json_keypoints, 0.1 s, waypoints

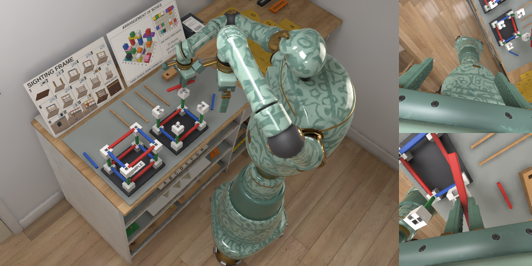R 409 -293 226, 0 0 -100, 46 -89 0, 11. L 326 123 674, 0 0 -100, 0 -100 0, 110. Base. Camera 508 889 1612, -10 -55 -83, -100 5 9
{"right": {"points": [409.7, -292.6, 346.1, 402.0, -279.2, 226.1, 416.3, -306.5, 226.1]}, "left": {"points": [326.1, 122.8, 794.3, 325.7, 57.7, 674.3, 325.6, 187.7, 674.2]}, "base": [0.0, 0.0, 0.000]}

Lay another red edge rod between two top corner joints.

{"right": {"points": [429.5, -260.2, 353.0, 423.5, -251.4, 233.0, 435.5, -267.7, 232.9]}, "left": {"points": [325.9, 122.9, 794.1, 325.8, 57.7, 674.2, 325.6, 187.7, 674.0]}, "base": [-0.2, -0.3, 0.000]}
